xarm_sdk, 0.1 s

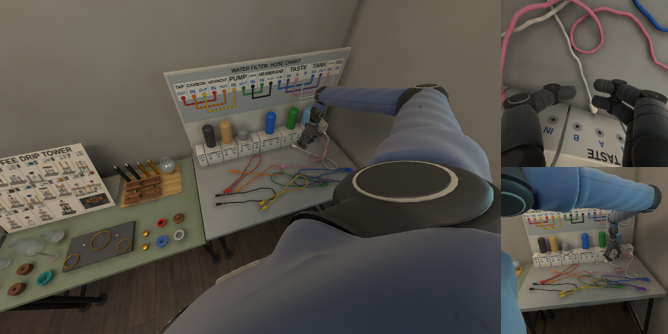R 603 -845 63, 0 -1 -100, -2 100 -1, 25, tips 0 -24 158, 15 23 160, -15 23 160. Base. Head -34 52. Camera 117 -54 904, 51 -35 -79, -57 -82 0
arm.set_servo_cartesian([602.9, -844.7, 62.8, -179.7, -0.2, -179.1])
arm.set_gripper_position(140)
arm.move_thumb(0.0, -24.3, 158.5)
arm.move_index(15.2, 23.2, 160.1)
arm.move_middle(-15.2, 23.2, 160.3)
base.move(0.0, 0.0, 0.0)
head.move(-34.4, 51.7)

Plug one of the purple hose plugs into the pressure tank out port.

arm.set_servo_cartesian([604.0, -847.2, 45.9, -179.8, -0.3, -166.6])
arm.set_gripper_position(141)
arm.move_thumb(0.0, -24.5, 159.3)
arm.move_index(15.2, 23.8, 160.5)
arm.move_middle(-15.2, 23.0, 160.4)
base.move(0.1, 0.0, 0.0)
